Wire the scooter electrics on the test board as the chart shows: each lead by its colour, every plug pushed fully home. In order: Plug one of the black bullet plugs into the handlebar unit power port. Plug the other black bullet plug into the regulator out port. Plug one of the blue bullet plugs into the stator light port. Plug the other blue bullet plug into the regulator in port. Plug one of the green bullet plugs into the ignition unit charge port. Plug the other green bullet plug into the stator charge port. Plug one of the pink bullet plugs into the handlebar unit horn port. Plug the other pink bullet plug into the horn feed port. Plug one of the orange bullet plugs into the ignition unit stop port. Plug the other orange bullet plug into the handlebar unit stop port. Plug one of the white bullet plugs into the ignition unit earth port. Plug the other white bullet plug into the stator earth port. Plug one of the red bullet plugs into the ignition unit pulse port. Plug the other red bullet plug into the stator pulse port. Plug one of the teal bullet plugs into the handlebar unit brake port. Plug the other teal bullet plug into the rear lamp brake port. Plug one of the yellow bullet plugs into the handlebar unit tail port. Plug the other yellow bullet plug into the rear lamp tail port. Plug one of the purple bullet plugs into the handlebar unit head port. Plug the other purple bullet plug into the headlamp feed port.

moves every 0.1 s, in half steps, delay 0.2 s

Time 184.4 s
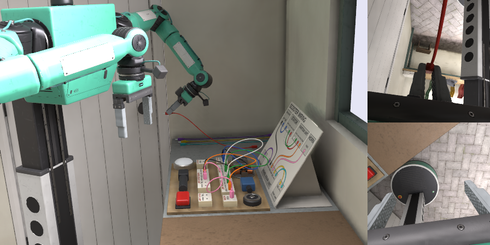C516 R466573508500600500458500409110e395532451 L472611714426567498502500400011e459512758

L526466417499500473500
L546490404499500465500
L556506395499500463500
L561512392498498461500
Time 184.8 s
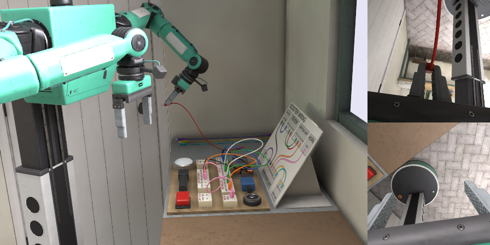C516 R466573508500600500458500409110e395532451 L477603697440580499502500400011e458512758

L563514389497498457500
L563514389499500457500
L563514389499500457500
L565512389499500457500
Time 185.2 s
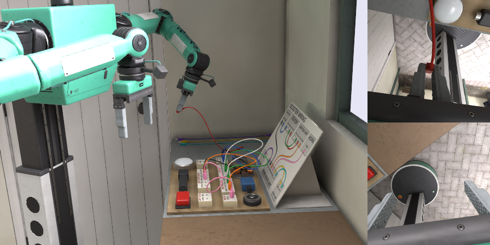C516 R466573508500600500458500409110e395532451 L490606674465594499502500400011e474520753

L565512389500502459500e601550433
L565514389500502459500e602546423
L565514389499500457500
L563514389499500457500
